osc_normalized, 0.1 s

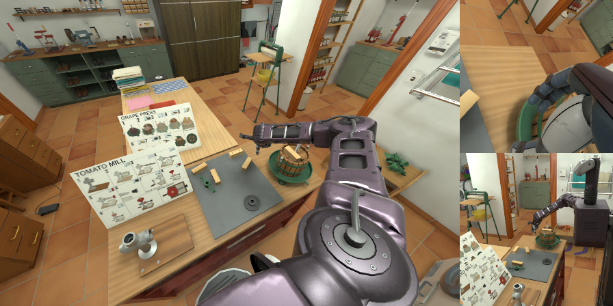R 473 -457 1067, 1 1 -100, 48 -88 -1, 41, tips 13 12 105, 20 66 106, 5 66 105, -9 34 55, -18 33 50. Base. Camera 117 -48 1614, 56 -37 -74, -55 -83 0

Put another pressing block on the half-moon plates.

[0.110, 0.112, 0.009, -0.002, 0.002, 0.152, -0.03, 0.000, 0.000, 0.000, 0.000, 0.000, 0.000, 0.000, 0.000, 0.000, 0.000, 0.000, 0.000, 0.000, 0.000, 0.000, 0.000, 0.000, 0.000]
